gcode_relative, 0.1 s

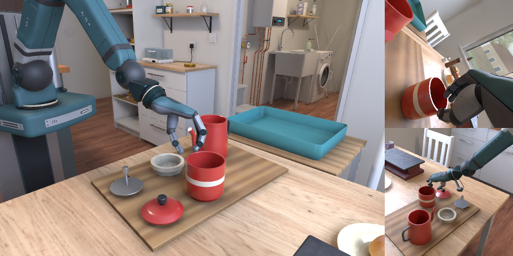R 651 -62 888, 32 -30 -90, 93 25 25, 24, tips 15 27 124, 21 66 125, 4 67 125. Camera 888 -608 1162, -36 87 -35, 92 39 2

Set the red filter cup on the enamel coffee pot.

G91 G1 X-1.1 Y0.6 Z-4.3 A0.0 B0.0 C0.0 S28.0
